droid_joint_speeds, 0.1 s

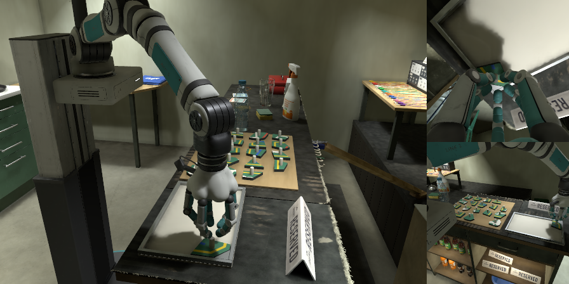R joints 47 67 55 0 58 -47, 545 -515 67, 0 0 -100, 100 1 0, 24, tips 0 -20 147, 19 -7 147, 11 16 146, -12 16 146, -19 -6 147. Torso joints 911. Base. Camera 614 -1094 505, -11 92 -38, 99 12 0

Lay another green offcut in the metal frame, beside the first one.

[-0.21, -0.59, 0.92, 0.00, -0.34, 0.21, 0.84, 0.000, 0.000, 0.000, 0.000, 0.000, 0.000, 0.000, 0.000, 0.000, 0.000, 0.000, 0.000, 0.000, 0.000, 0.000, -0.001, 0.000, 0.000, 0.00]
